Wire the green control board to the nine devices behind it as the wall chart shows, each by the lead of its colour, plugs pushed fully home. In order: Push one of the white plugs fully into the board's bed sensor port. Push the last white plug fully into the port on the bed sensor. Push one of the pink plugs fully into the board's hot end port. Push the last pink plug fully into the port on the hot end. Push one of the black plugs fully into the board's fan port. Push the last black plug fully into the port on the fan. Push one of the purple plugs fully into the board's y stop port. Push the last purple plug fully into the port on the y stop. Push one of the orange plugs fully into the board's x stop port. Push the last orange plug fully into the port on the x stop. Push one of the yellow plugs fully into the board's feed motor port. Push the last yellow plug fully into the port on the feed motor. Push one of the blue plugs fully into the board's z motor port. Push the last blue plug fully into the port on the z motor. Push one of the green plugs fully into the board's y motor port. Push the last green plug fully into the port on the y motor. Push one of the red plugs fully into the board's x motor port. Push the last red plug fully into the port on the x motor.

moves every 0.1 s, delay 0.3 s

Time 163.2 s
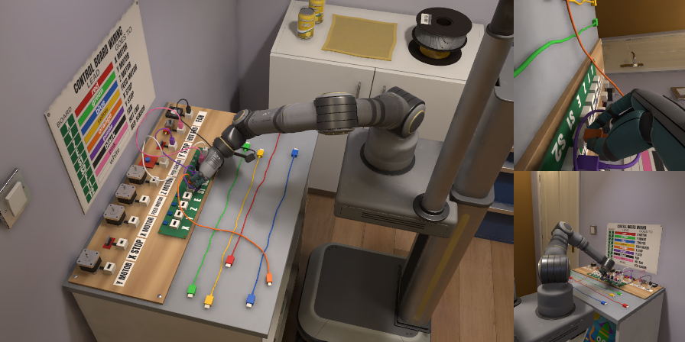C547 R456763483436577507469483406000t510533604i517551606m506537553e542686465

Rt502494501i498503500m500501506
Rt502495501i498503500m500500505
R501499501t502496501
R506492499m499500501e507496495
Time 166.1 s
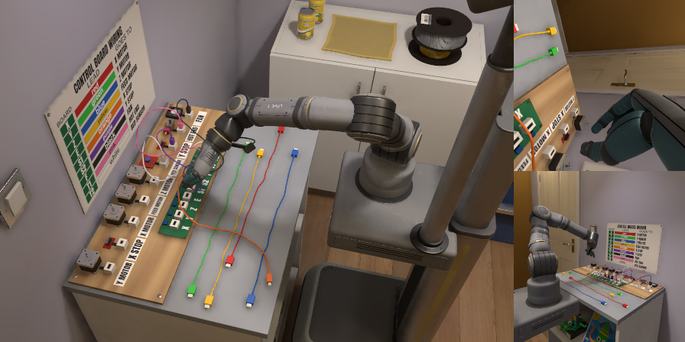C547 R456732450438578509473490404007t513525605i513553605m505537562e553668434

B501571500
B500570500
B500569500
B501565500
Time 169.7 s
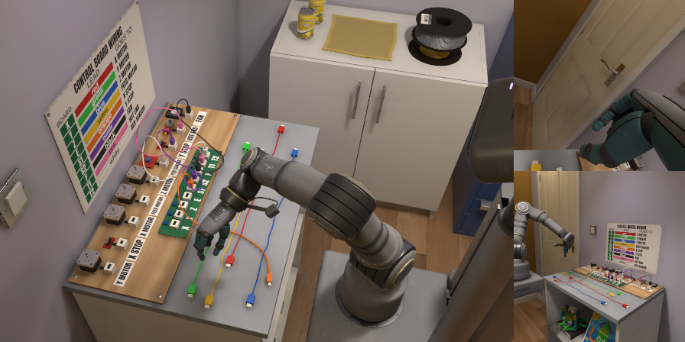C547 R477734408486593466419470449012t512522605i513557605m505537562e531659380

R534522522483512485500
R531530518483512484500
R528535514483513484500
R525539511483513484500
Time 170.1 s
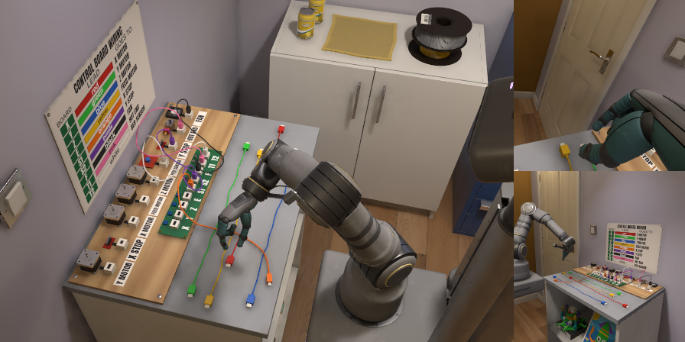C547 R489738416495587451409476466012t512522605i513557605m505537562e526661387

R524541509483513485500e473527537
R523543508483513485500e476530539
R522543507483512486500e481529542
R520540506487510488500e488525539
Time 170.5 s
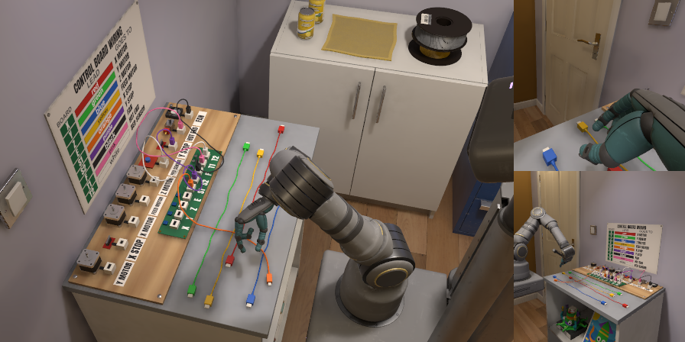C547 R498750419501577436402487483012t512522605i513557605m505537562e516668397

R517534504491507492500e492521533
R512522503
R506512501
hold
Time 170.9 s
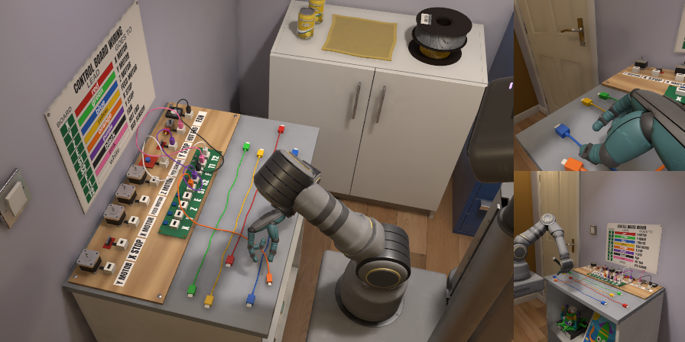C547 R504762421502565424400498496012t512522605i513557605m505537562e511677410

hold
hold
hold
hold
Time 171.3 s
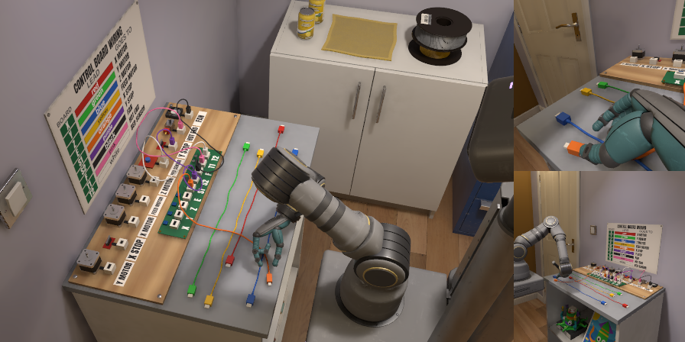C547 R506765421502564423400500497012t512522605i513557605m505537562e511679413

R501504493
R503510487501499500500
R503517484
R503520487
R502516492
R501510496
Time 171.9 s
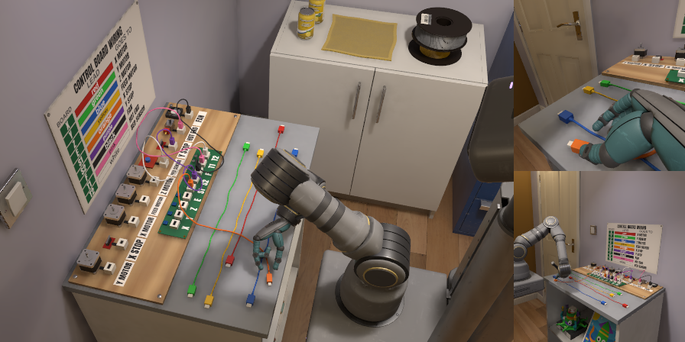C547 R507768417503564424400500497012t512522605i513557605m505537562e510679412

hold
Rt500505500i500498500
Rt499507500i500496500
hold
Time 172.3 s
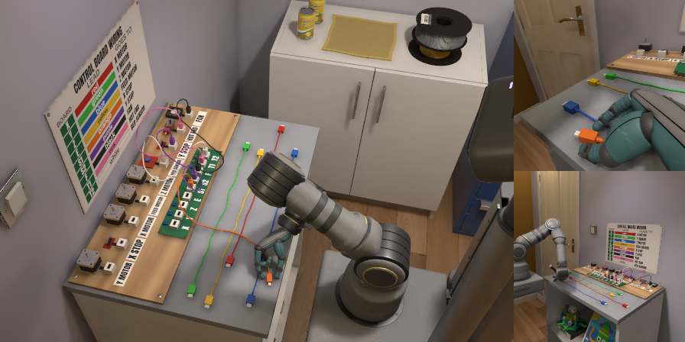C547 R507771416503564424400500496012t514522605i513556605m505537562e509682413

Rt498506499i500495500
R500501500t498506500i500495500
Ri500494500
Rt499501499i500498499
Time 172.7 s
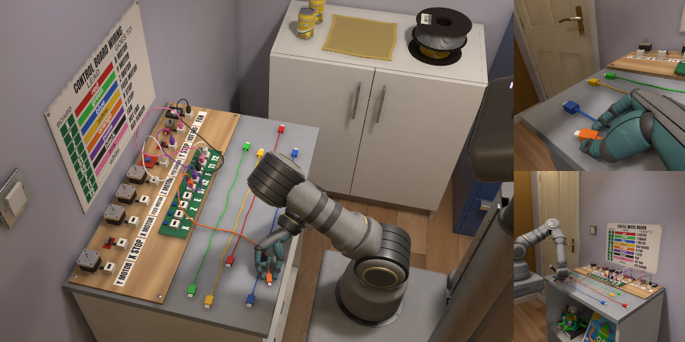C547 R507771416502564424400499496005t514528605i513554606m505537562e509682413

Rt499504498i500494498
Rt499509496i501490496m501500497
Rt499511496i501488496
hold
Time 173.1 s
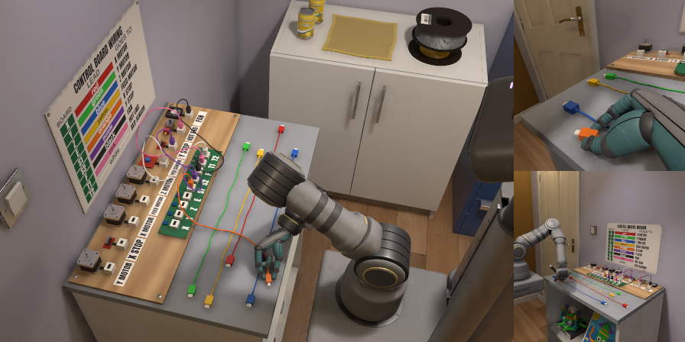C547 R507771416502564424400500496002t514530605i513553606m505537562e509682413

Rm500500497
hold
Rm500500497
hold
Rm500500498
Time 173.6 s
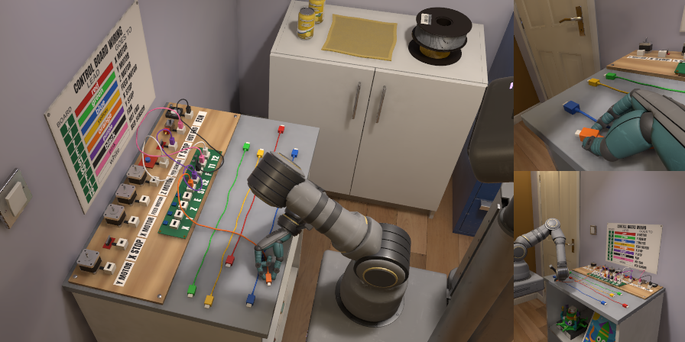C547 R507771415502564424400499496001t514531604i513552605m506537557e509682413

hold
R499499501m500500498
R496486502501499501500
R491470503503497502500
R485459503508494506500t500509497i501491497m500501498e519465474
R480455504512490510500t500508498i501492498e524462470
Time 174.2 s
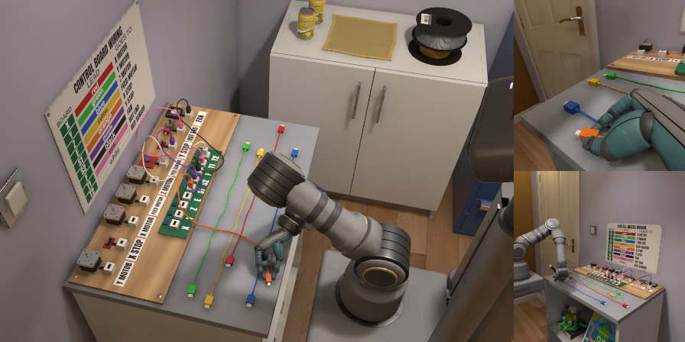C547 R506770416503565424400499496001t513531604i513551605m506537554e509681413

R475456504515488513500t501509497i502491497e527464470
R472457505516487514500t501506498i501494498
R471458505516486515500t501504499i501495499m500499502
R470459505516486515500
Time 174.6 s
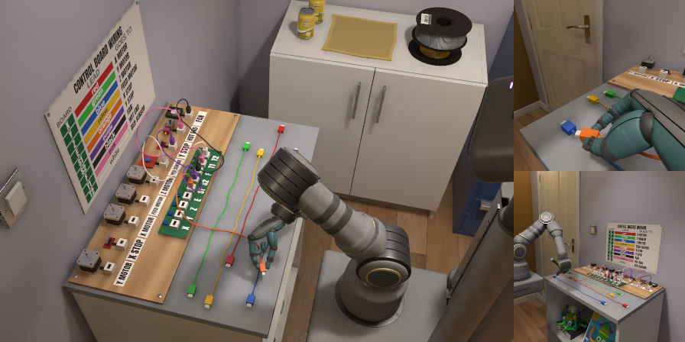C547 R500757417503575433402491485002t513531604i513552605m506538552e515670404

R470459505516486515500m500499503
R470460506517486515500
R469461506517486515500
R467464506517486515500
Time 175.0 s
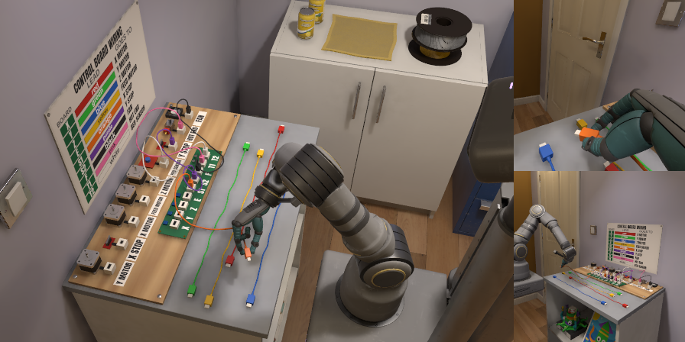C547 R491744419499585448408480468002t514530605i513552606m506537555e525661397

R464468507517486515500
R461473508517486515500t500507498e499500494
R457480508517486515500i501493498
R455487509517486515500t500509497i501492497m500501499
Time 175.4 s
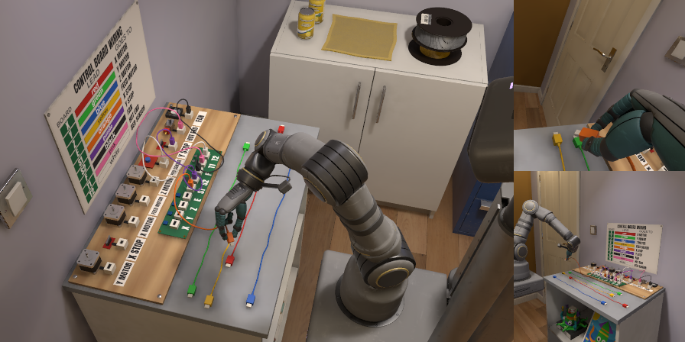C547 R480733422492593465418474449002t514530605i513552606m506537556e532657395

R453493509516486515500t500509497i501491497m500501498
R453497510516487515500t500511496i501490497
R453499510517487515500t501511496m500500498
R453500510517486515500
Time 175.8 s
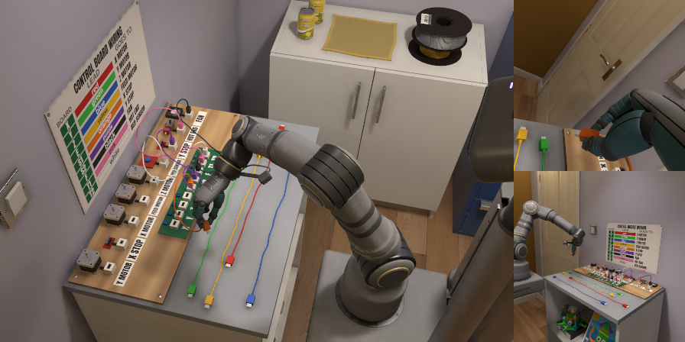C547 R468729425483596478430473434001t514531604i513551605m506538555e528659394

R453500509517486515500i502489496
R453501510517486515500
R453501510517486515500
R453501510517486516500
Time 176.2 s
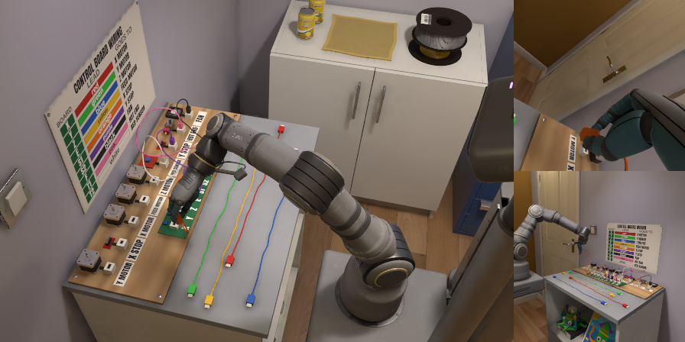C547 R451729429469595494447477419001t514531604i513552605m506538553e520664395

R454501510517486516500
R454501510517487516500
R454504510517487515500
R455509511516487514500
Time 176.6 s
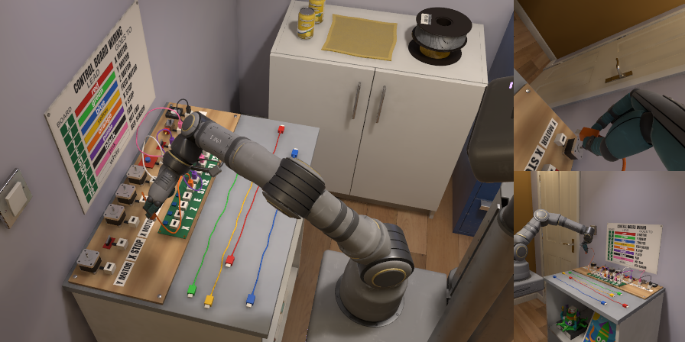C547 R437729432456590504461485409001t514531604i513552605m506537553e514670397

R458525510512491511500
R464543509
R475559506
R487567504e483537507
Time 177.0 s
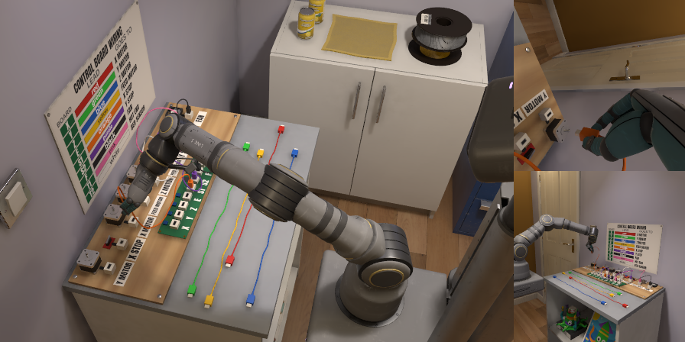C547 R421733436441580511477497403001t514531604i513552605m506537553e507679402

R495562502
R499551501t500508497i501491497
R500532501t500505499i501494499
R501517501500500500500t500504499i501496499m500500501
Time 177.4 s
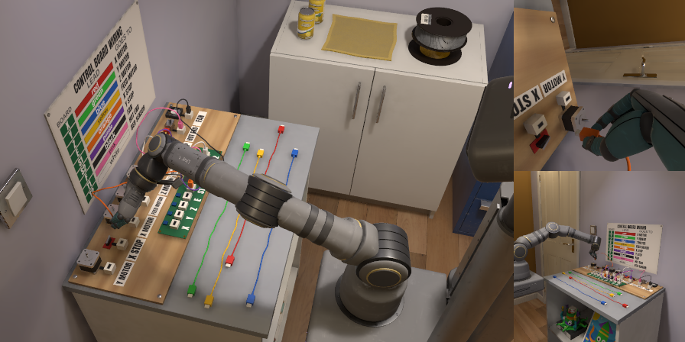C547 R416752437440579512478498403001t514531604i513552605m506538553e502690405

Rm500500502
Rm500500503
hold
hold
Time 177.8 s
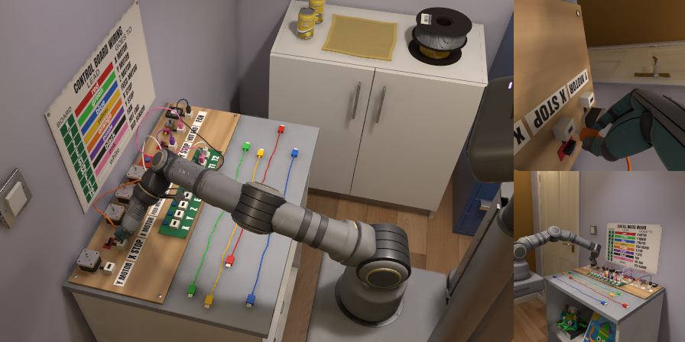C547 R416758437440579512478498403002t514530605i513552605m506537553e500694406

R501503499500500504500
R502505499500500506500t500505498i500494498
R502507499499501507500
R502506500498502505500
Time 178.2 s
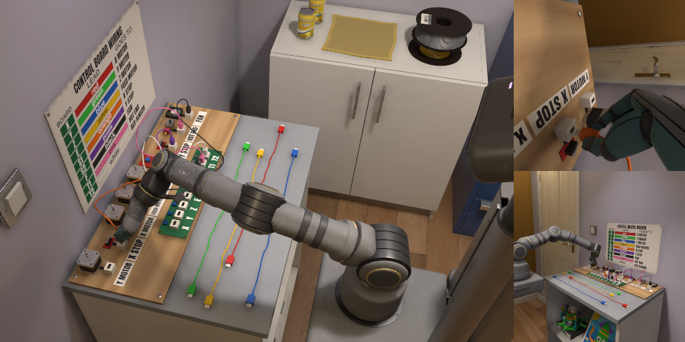C547 R416759437438578512478497403002t514530605i513552605m506537556e500694406

R502505499496507503500i501495499
R501503499496510501500
R500503501496503501500
R500503503497494501500t501507498i501493498
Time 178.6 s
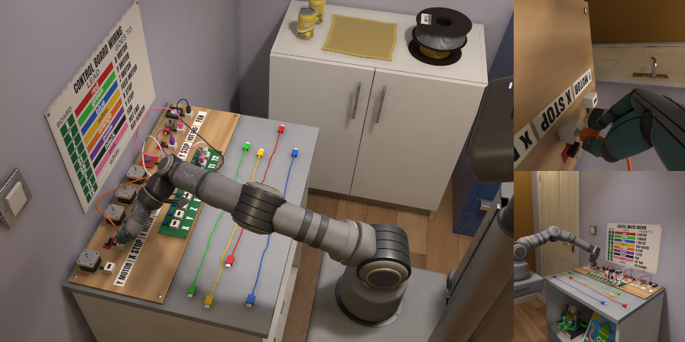C547 R417761437434574512476495403002t513530604i513552605m506537556e501693405

R500503503497493501500t502508498i501492498m500500499
R501503502497498500500t502509497i501490497m500500498
R501502500497502500500t502509497i502489497
Rt502510497i502488496m500500498
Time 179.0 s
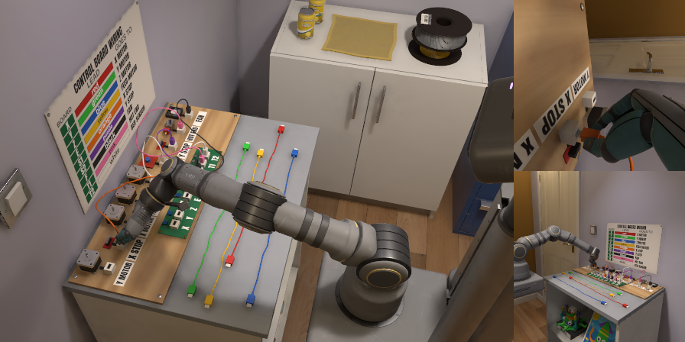C547 R417761437434574510476491403001t513531604i513552605m506537556e501694407

Rt502511497i502487496
hold
Rt503511496i502488496
hold
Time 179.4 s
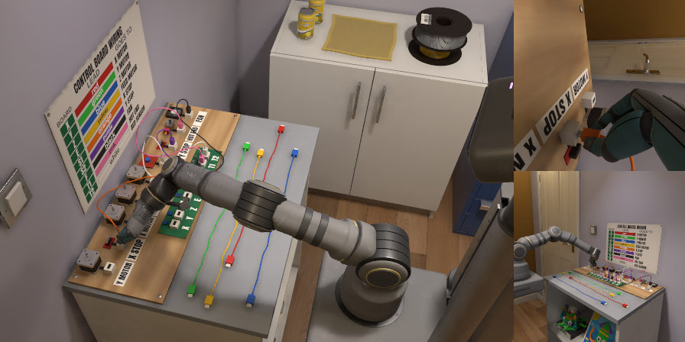C547 R417761437433574509474488404001t513531604i513552605m506538553e501694407

Rt503512496i502487496
R499502501499501500500t503513495i502487495
R499503501498503500500
R499504501497504500500i502486495
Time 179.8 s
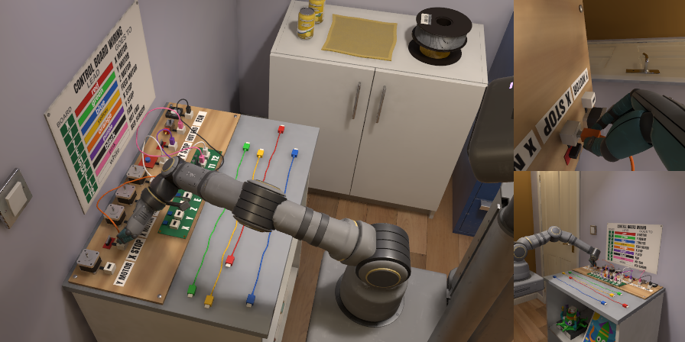C547 R417761437433574509474488404001t513531604i513552605m506537553e501694407

R500504501497504500500
R500504501496501500500
R500505502497498501500
hold
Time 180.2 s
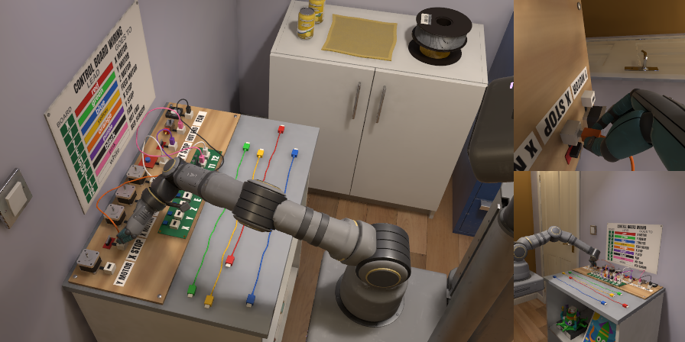C547 R417761437433574509471486405000t513532604i513552605m506537553e501694407

R499504501499497500500
hold
R500504500
hold
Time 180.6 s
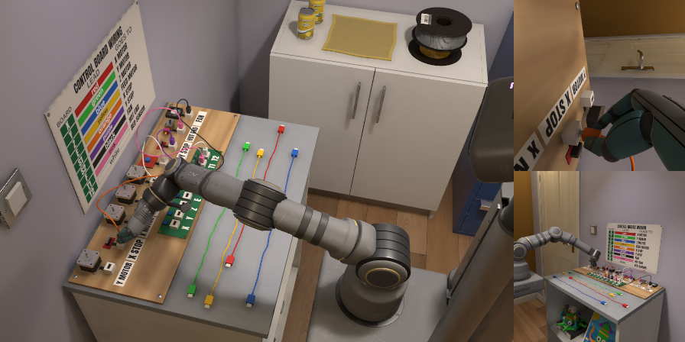C547 R417762437432573506473483405000t512532604i513552605m506537553e501695409

hold
Rt504512496
hold
hold
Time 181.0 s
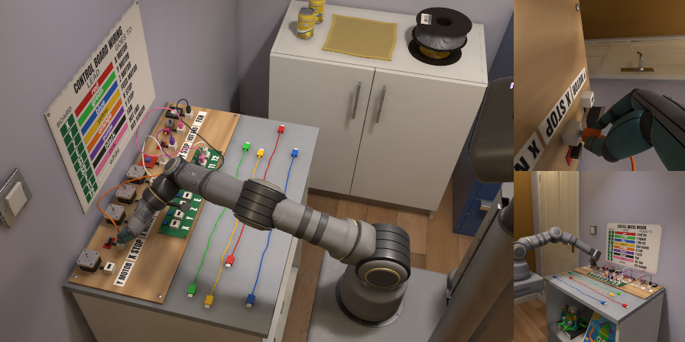C547 R417762437433574505473483405000t512532604i513552605m506537553e501696409

hold
R500505500
R500506500500501499500
R500506500500500500500
R499506500500497500500t505512496
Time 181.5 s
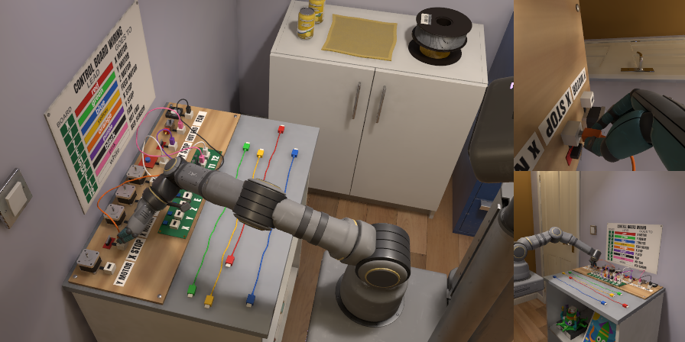C547 R417762437433574505473483405000t512532604i513552605m506537553e501696409

R499506501499496500500
hold
hold
hold
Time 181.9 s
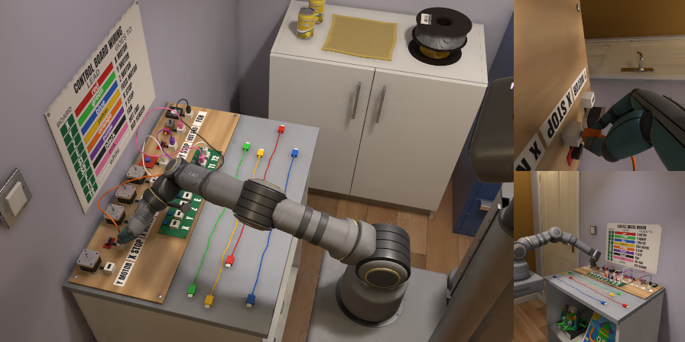C547 R417762437432573505474482405000t512532604i513552605m506537553e501696410

hold
R499506499502498499500t506514495i503484494
R499508499503498499500t506518493i504480492
R499509499t506519492i504479491
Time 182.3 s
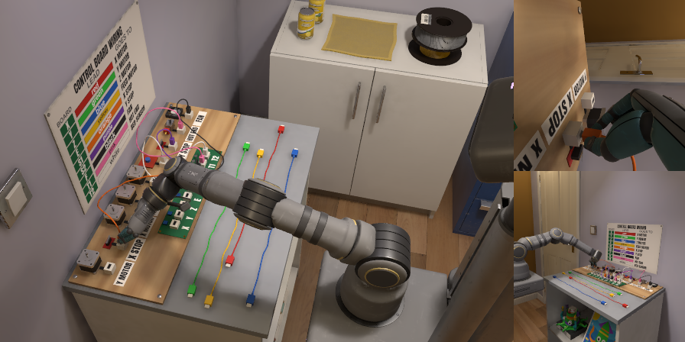C547 R417762437432573503476481405000t513532604i513552605m506537553e501697411

R499510499
Ri499478490
R499508500500499499500t508518492i502479491
R499505500
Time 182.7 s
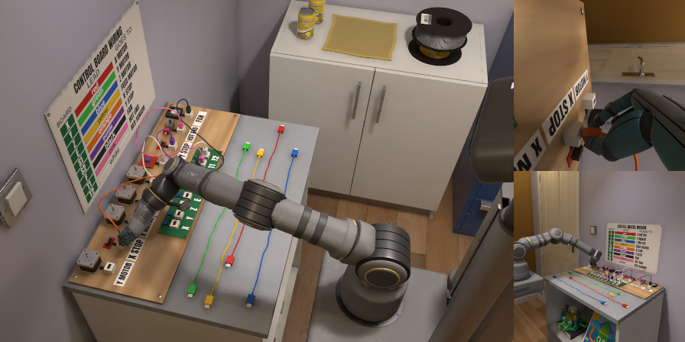C547 R417763437432573504478484404000t512533603i514552605m506537553e501697410

hold
Ri498477489
hold
R501506499501500499500t508517493i497478490
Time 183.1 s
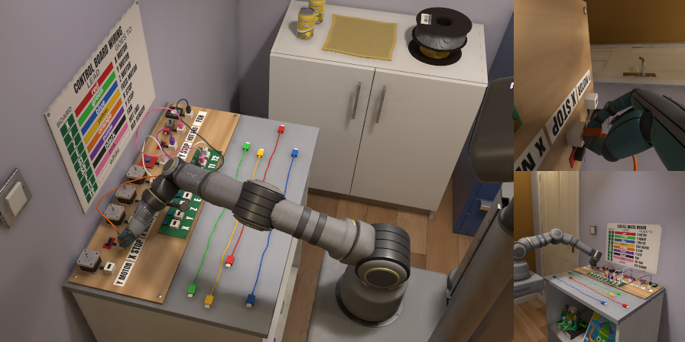C547 R416763437432573503478484404000t513533603i521551606m506537553e500698411

R499501499506499498500t511515494i502482493
R498498498510499497500t509512496i502488496
R498497498510499497500t503504499i500496499
Rt499500500i500501500
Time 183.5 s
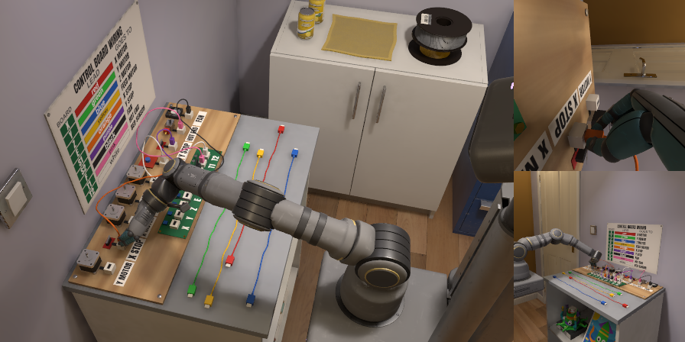C547 R417764437432573504478485404000t511532603i514552605m506537553e500698410

R499499499t498500499
Rt498500499i499502500
Rt499500499
R502497499
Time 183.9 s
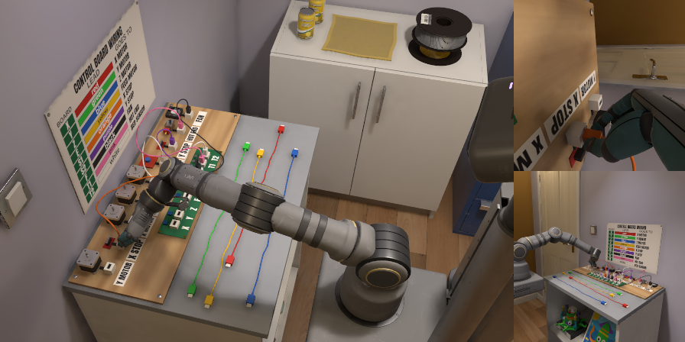C547 R417763437434575510478494403003t511530604i513553605m506537553e500696407

R511487497500499499500i500499500
R522474496501498498500t500499500i500501500
R532464498504494493500t501492501i500504500m500498503
R537459501508490489500t502490501m500499506
R539458504510487485500t502493501m499501506
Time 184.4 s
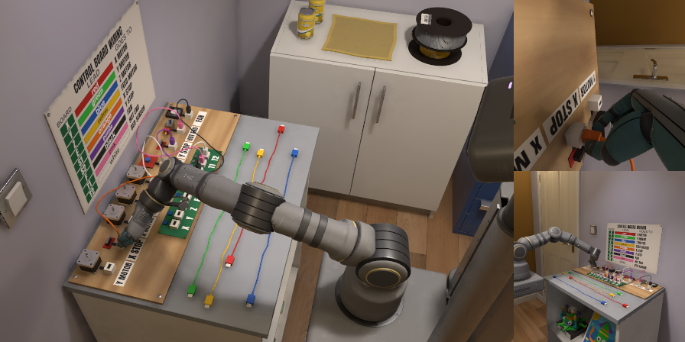C547 R418762436434575510479494402004t510529604i513554605m506537553e501692405

R540458507511486483500i500502500m499500505
R541460511512486482500m500500502
R542463515512486481500m500500502
R543468521512486481500m500500502
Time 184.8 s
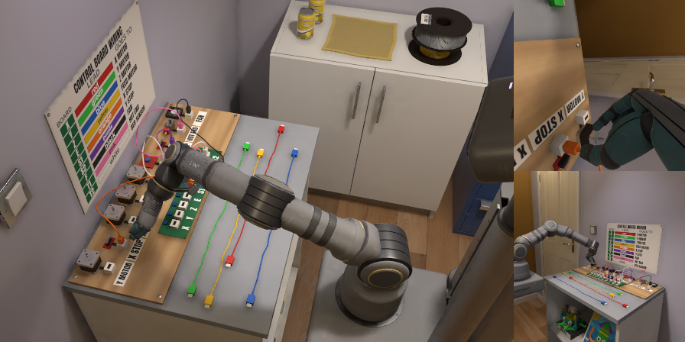C547 R429749436442581510489504401014t512521604i513558605m505537558e505682401

R544475527512485481500
R544483533512485481500m500500502
R543490537512485481500
R542495540512486481500
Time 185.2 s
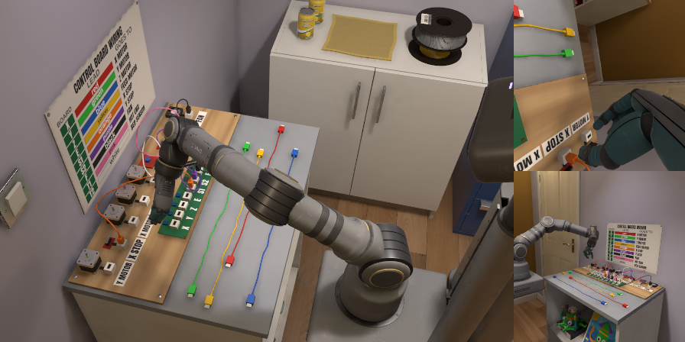C547 R445738441458590513508518402015t512520605i513559605m505536561e508678401

R540498541512486482500
R540499542512485482500
R540500541512485482500
R540499541512485482500
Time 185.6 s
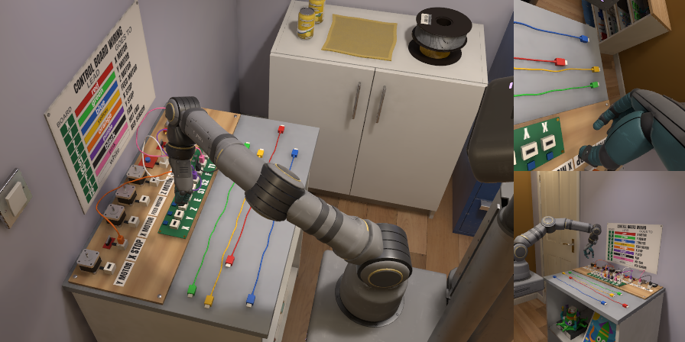C547 R457735451472594519526526407015t512520605i513559605m505536562e507680405

R540500541512486482500
R540499540512486482500
R540500540512486482500e493514505
R540500540512485482500
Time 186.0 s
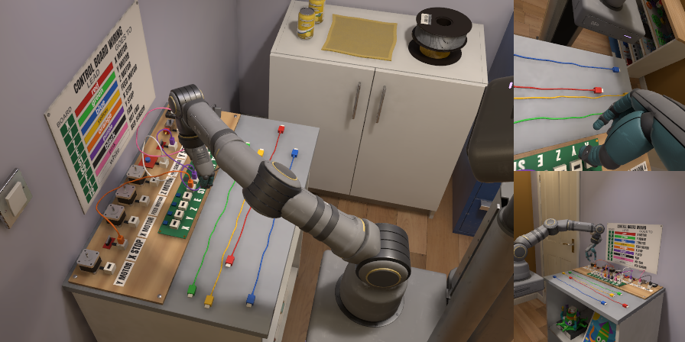C547 R471735466488595529548531418015t512520605i513559605m505536562e506684409

R540500540512485482500
R540500540512485482500
R540501540512485482500
R539504541512485482500e489523497
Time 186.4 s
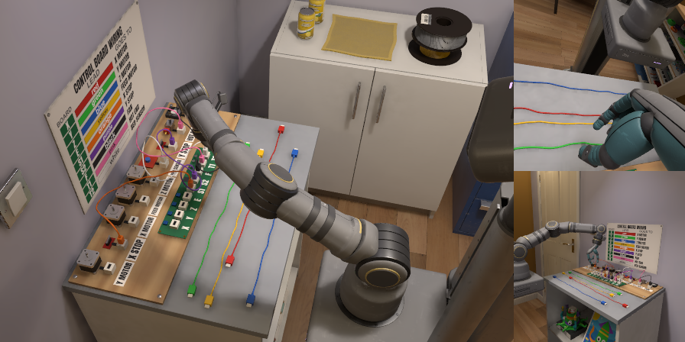C547 R483735477499593538563530429015t512520605i513559605m505536562e504687410

R536509541512485482500e486533496
R529519540512485482500e485543496
R521529538513485482500e486549497
R511540534513485482500e488556499
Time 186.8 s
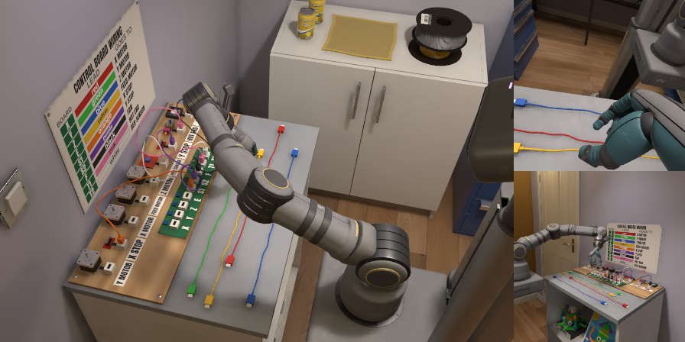C547 R497737492510586551580523445015t512520605i513559605m505536562e502693410

R503547530513485482500e492559497
R497552526513485483500e496558497
R494552523512485484500
R494547520509488487500
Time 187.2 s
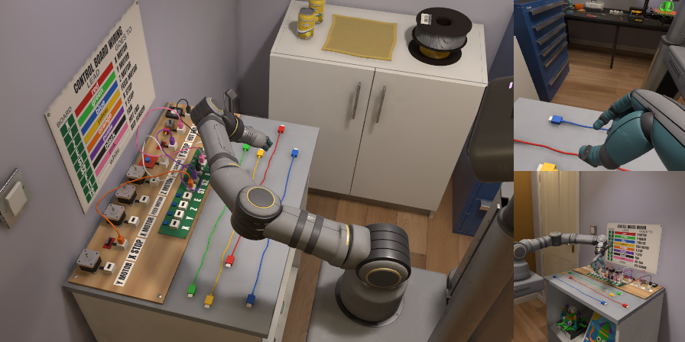C547 R502747503517576563591512461015t512520605i513559605m505536562e498709409

R495540517506492492500
R497527511503496496500
hold
hold
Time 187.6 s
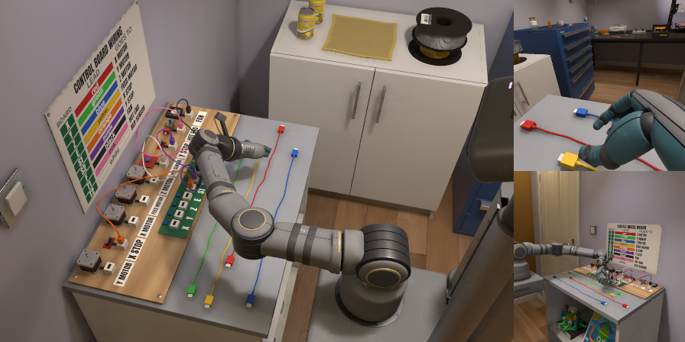C547 R501761510519566573597501474015t512520605i513559605m505536562e498724411

hold
hold
hold
R501504508
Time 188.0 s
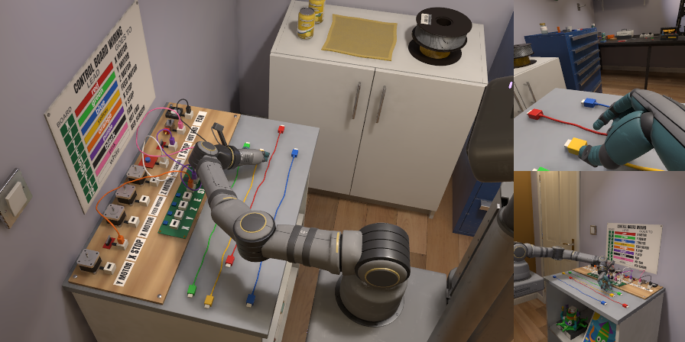C547 R500765512519564574597500476015t512520605i513559605m505536562e499726412

R502510514501501500500
R503517517
R503521514
R502517508
hold
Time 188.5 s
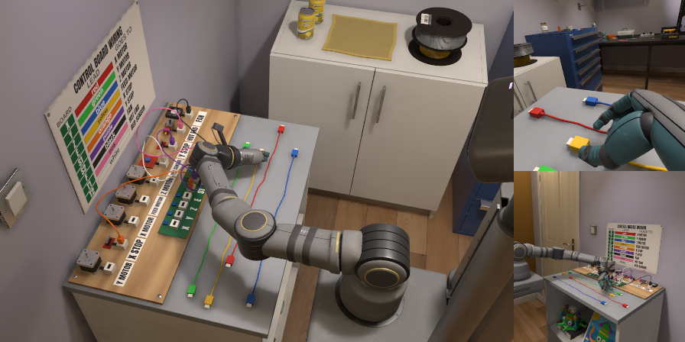C547 R501767514519564574597500475015t512520605i513559605m505536562e501727416

hold
Rt500503500i500497500
Rt499505500i500495500
hold
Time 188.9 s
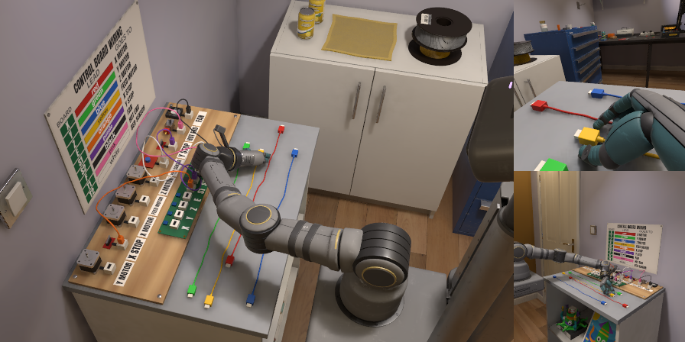C547 R501771517519564575597500475015t513521605i513559605m505536562e502729419

Rt499505500i500494500
Rt499505500i500494500
Rt499505500i500494500
Rt499502499i500496499
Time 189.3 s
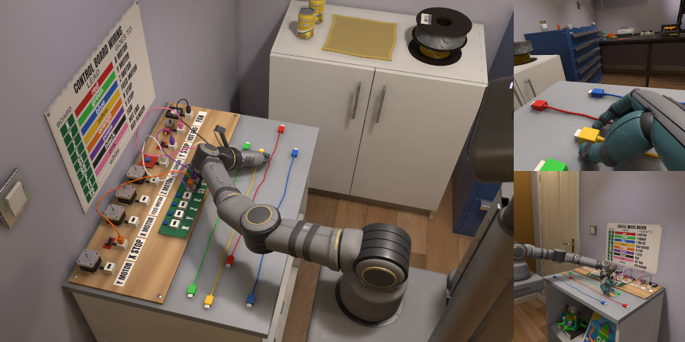C547 R501771517519564575597500475009t514524605i513556606m505536562e502729419

Rt499505498i500493498m500500499
Rt500509497i501490496m500500497
Rt500512496i501488496
Rm500500497
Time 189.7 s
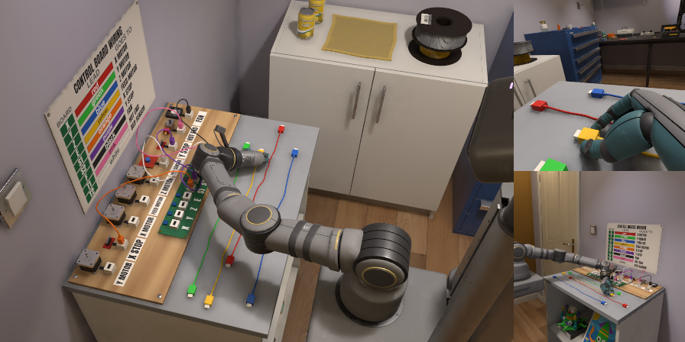C547 R501771517519564575597500475006t514526605i513552606m505537562e502729419

Rm500500497
hold
Rm500500497
hold
